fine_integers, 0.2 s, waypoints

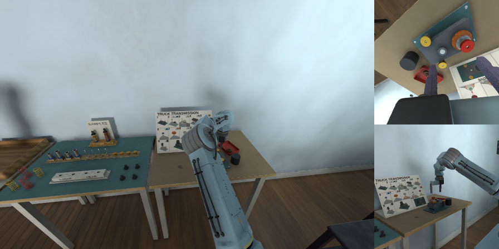R 651 -100 953, 0 0 -100, 32 95 0, 70. Camera 29 175 1488, 86 -10 -51, -11 -99 0
65114,-10040,95270,-5062,-30974,-5,6999

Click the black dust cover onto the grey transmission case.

65962,-14083,94413,2024,-31315,12,6998
